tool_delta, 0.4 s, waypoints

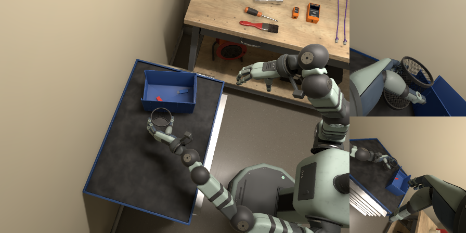R 269 714 391, 0 100 0, -96 0 28, 81, tips 13 -10 103, 18 89 104, 3 90 105, -11 90 102. L -42 949 360, -10 20 97, 99 0 11, 78, tips 12 8 104, 18 -85 105, 3 -82 106, -11 -86 103. Camera 1087, 2 93 37, 100 -2 0

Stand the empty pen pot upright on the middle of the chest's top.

R500500500500500500500 L433494507500506486485t499475503i500508502m500514499r500504500
